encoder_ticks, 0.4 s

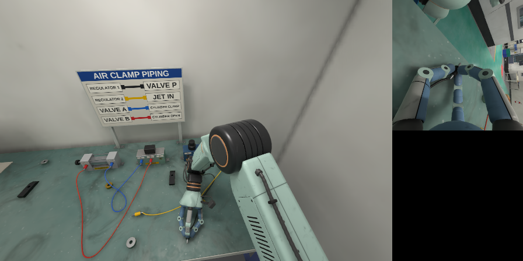R joints -16 44 99 -155 -81 76, 265 202 880, -81 23 -54, -3 90 42, 9, tips 0 -15 146, 7 4 144, -12 8 146. Torso joints 260. Base. Head -7 38. Camera 59 199 1522, 79 -10 -61, -13 -99 0
1866,2550,3175,283,1123,2914,9,0,-15,146,7,4,144,-12,8,146,260,0,0,2048,1964,2475

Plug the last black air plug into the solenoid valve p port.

1865,2516,3183,283,1099,2926,8,0,-12,145,10,6,145,-11,3,145,260,0,0,2048,1964,2475
